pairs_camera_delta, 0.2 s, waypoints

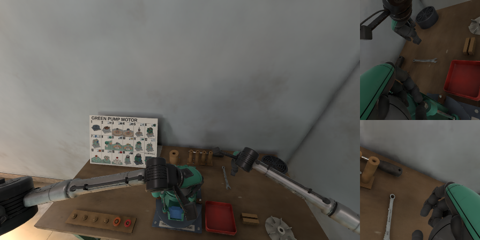R 254 233 629, 0 82 57, 44 -51 74, 12, tips 17 28 106, 17 66 108, 6 43 74, -10 40 66, -21 39 60. L 41 258 463, 3 83 56, -78 36 -50, 0, tips 17 -35 106, 19 -55 108, 6 -45 63, -10 -43 56, -22 -42 51. Base. Camera 693, 0 -82 -57

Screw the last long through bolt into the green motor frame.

R: position x=+0 y=+0 z=+0 grip=+1 thumb thumb_x=-1 thumb_y=+0 thumb_z=+0 index index_x=+0 index_y=+0 index_z=+0 middle middle_x=+0 middle_y=+0 middle_z=+0 little little_x=+0 little_y=+0 little_z=+0 | L: position x=+1 y=-1 z=+0 grip=+2 thumb thumb_x=+0 thumb_y=+1 thumb_z=+0 index index_x=+0 index_y=-1 index_z=+0 middle middle_x=+0 middle_y=+0 middle_z=+0 ring ring_x=+0 ring_y=+0 ring_z=+0 little little_x=+1 little_y=+1 little_z=+1 | base forward=+0 left=+0 turn_left=+0.0
